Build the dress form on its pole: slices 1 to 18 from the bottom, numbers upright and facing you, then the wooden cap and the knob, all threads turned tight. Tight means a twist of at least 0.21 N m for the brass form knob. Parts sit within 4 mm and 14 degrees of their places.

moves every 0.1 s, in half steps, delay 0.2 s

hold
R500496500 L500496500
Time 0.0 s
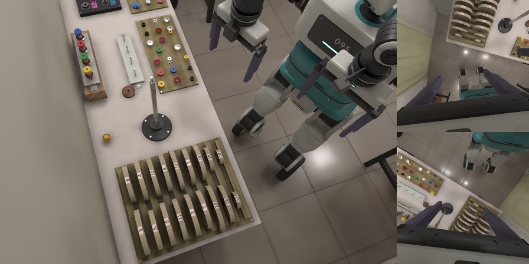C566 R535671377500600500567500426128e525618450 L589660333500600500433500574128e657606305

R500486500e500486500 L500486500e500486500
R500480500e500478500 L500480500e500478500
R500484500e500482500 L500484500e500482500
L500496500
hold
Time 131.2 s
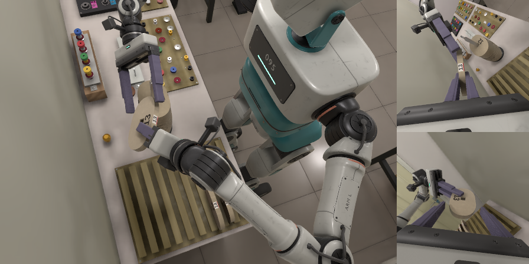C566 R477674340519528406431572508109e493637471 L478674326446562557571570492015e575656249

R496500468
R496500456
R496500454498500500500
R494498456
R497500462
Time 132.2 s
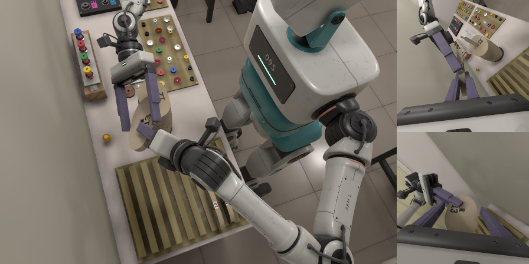C566 R476674327519528406431572507109e487638459 L478674326446562557571570492015e575656249

hold
hold
hold
hold
R498500500500500500495
hold
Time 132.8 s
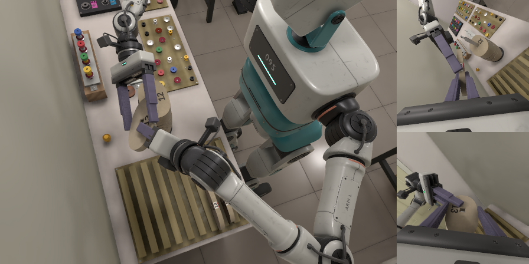C566 R476674327519528406431572507089e487637459 L478674325446562557571570492015e575656249

L500500500500500500510
hold
hold
hold
R503500504 L502498498
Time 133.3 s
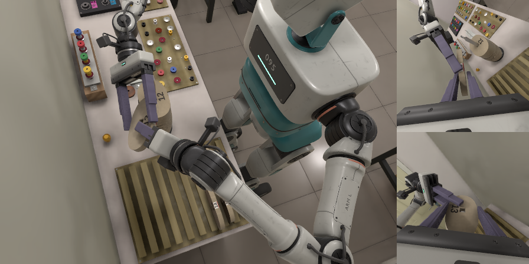C566 R476674327519528406431572507088e487638459 L478674326446562557571570492025e575656249

R502500518500500502500 L512488484
R505500536499498504500 L526480466
R507496548498494512500 L545486447497496494500
R507494553499488522500 L562504435496492486500
R505492550498486527500 L568540436497488478500
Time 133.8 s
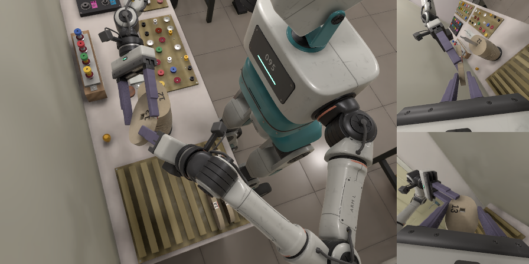C566 R476674332519528406429570506088e489638463 L482671320446562556571570492025e578655247

R506494546498484529500e518498530 L565572447496484474500
R504494542498484529500e518498528 L564590453494482471500
R504494542498484529500e518500528 L564590453494480471500
R506494544496484531500e518504526 L564588453494480471500
R506494544496482531500 L566588455494482469500
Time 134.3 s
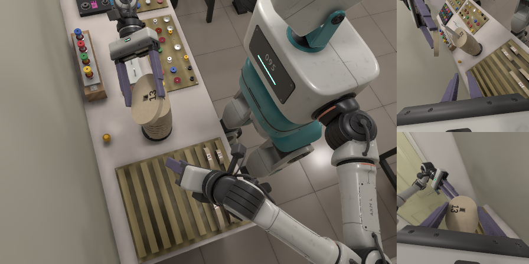C566 R478672345524531408413549494088e494638473 L499687305453575546585553501025e595656243

R506494544498484529500 L566588453494482469500
R504492542498484529500 L566588455494482469500
R504494542496484529500 L566586455492480471500
R504496542496484529500 L566584455492480471500
R504500542498484529500 L568584454494482471500
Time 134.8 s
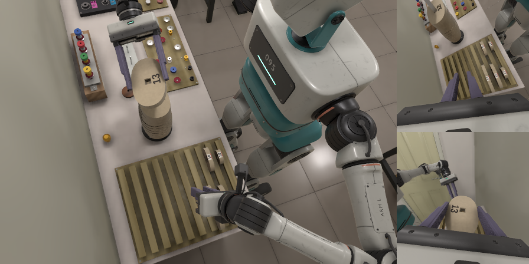C566 R479671357528536411405522479088e499640480 L518711293469588535595527515025e608659243

R503506540498486527500 L566586455494482471500
R502522526498490518500 L557592462494484475500
R502534512499494508500 L547594473495486478500
R501526504 L526580486496492486500e494506499
L510558497497496494500
